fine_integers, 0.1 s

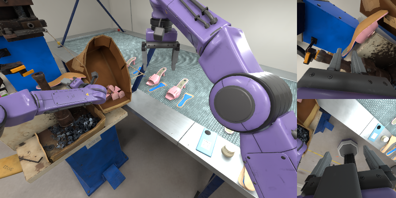R 584 -57 395, 0 0 -100, 0 -100 0, 94. L 699 384 253, 52 85 -5, 23 -19 -95, 29. Camera 135 -3 616, 76 -3 -64, -3 -100 0
58432,-5743,39541,-31416,-19,-2,9400,69852,38358,25343,-16445,2080,-6519,2937

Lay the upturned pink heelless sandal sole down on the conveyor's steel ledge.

58414,-5771,39556,-31418,-16,-7,9400,70987,38794,24508,-15937,4071,-6147,2937
